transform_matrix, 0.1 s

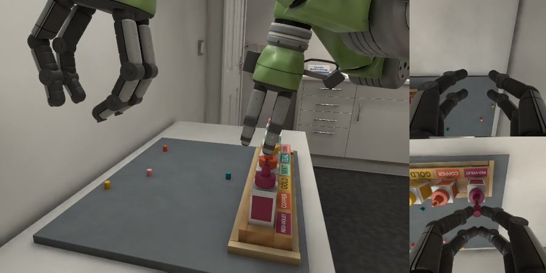R 429 192 202, 20 2 -98, 1 100 2, 8, tips 18 -12 146, 18 11 146, -18 6 144, -18 -6 144. L 596 384 296, 23 8 -97, 97 4 24, 33, tips 18 24 147, 18 -24 147, -18 -24 146, -18 24 147. Base. Camera 403 651 355, 23 -92 -31, -97 -25 2
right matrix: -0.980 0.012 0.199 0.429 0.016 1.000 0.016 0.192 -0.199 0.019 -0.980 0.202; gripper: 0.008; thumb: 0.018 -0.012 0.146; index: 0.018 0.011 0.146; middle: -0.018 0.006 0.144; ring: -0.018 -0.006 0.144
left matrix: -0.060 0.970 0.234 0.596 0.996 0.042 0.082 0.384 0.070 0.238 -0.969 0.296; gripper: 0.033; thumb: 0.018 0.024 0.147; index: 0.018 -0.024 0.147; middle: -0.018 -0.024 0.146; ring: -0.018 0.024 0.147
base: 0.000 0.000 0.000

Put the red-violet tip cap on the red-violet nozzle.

right matrix: -0.979 0.013 0.203 0.429 0.018 1.000 0.021 0.191 -0.202 0.024 -0.979 0.201; gripper: 0.000; thumb: 0.018 -0.004 0.143; index: 0.018 -0.001 0.141; middle: -0.018 -0.001 0.141; ring: -0.018 0.001 0.141
left matrix: -0.060 0.970 0.234 0.596 0.996 0.042 0.082 0.384 0.070 0.237 -0.969 0.296; index: 0.018 -0.025 0.147
